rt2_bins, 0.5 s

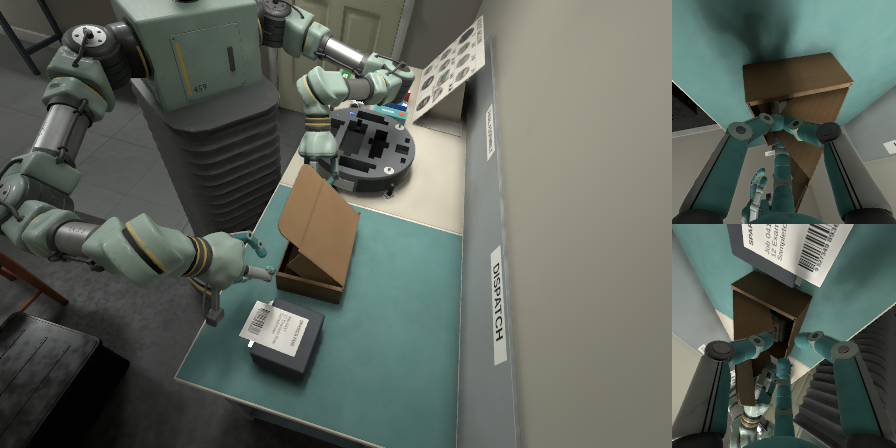R 579 -171 154, 4 63 -78, -92 -27 -26, 30, tips 0 -23 147, 20 11 147, -20 11 146. L 471 62 117, 48 -27 -83, 44 90 -4, 2, tips 0 6 146, 6 -3 145, -10 -9 149. Base. Camera 863 -299 710, -40 45 -80, 63 76 11

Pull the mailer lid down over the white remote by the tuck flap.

0 83 148 166 144 64 151 201 128 128 128 128 128 128 128 128 128 128 128 128 128 128 128 255 128 128 128 128 128 128 128 128 128 128 128 128
